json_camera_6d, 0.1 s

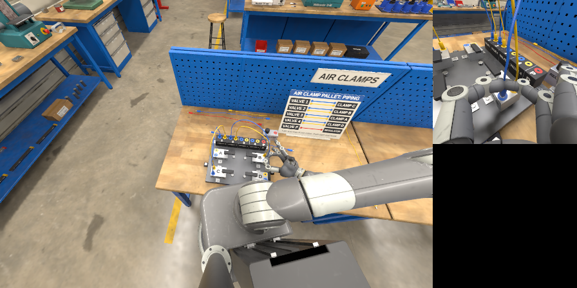R 289 74 876, -70 -40 59, 67 -64 37, 0, tips 0 -12 157, 30 108 171, 0 5 160, -30 94 177. Base. Camera 889, 0 -52 -85
{"arm": {"position": [0.289, 0.074, 0.876], "rotation": [-0.224, -0.657, -0.719, 0.673, -0.638, 0.373], "gripper": 0.000, "thumb": [0.000, -0.012, 0.157], "index": [0.030, 0.108, 0.171], "middle": [0.000, 0.005, 0.160], "ring": [-0.030, 0.094, 0.177]}, "base": [0.000, 0.000, 0.000]}

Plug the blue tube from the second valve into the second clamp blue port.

{"arm": {"position": [0.289, 0.076, 0.878], "rotation": [-0.249, -0.654, -0.714, 0.673, -0.647, 0.358], "gripper": 0.000, "thumb": [0.000, 0.011, 0.140], "index": [0.030, 0.107, 0.171], "middle": [0.000, -0.032, 0.126], "ring": [-0.030, 0.094, 0.177]}, "base": [0.000, 0.000, 0.000]}
